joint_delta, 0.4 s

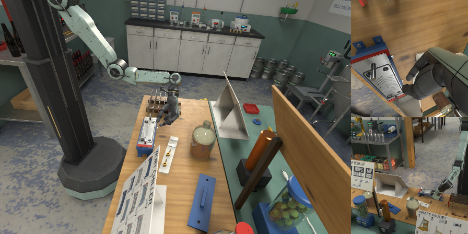R joints -9 30 64 -41 -95 -41, 628 -87 105, -36 -87 -35, 60 7 -80, 3, tips 20 40 149, 21 72 150, 8 52 90, -13 48 79. Torso joints 728. Base. Camera 870 -845 757, -16 78 -61, 96 27 9

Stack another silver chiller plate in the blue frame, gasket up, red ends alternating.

R431391715498501582501t500500500i500500499m500500500r500500500
